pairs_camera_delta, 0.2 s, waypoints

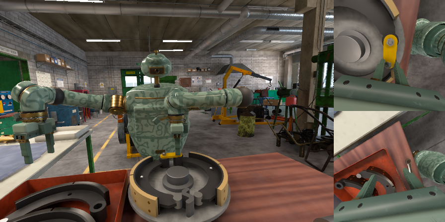R -442 153 534, 3 99 14, 9 -14 99, 74. L 45 165 639, 5 99 13, 3 -14 99, 26. Base. Camera 358, -4 -99 -14

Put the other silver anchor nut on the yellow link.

R: position x=+0 y=+0 z=+0 | L: position x=+0 y=+1 z=-1 rotation rx=-0.3 ry=-8.9 rz=-1.2 grip=-26 | base forward=+0 left=+0 turn_left=+0.0
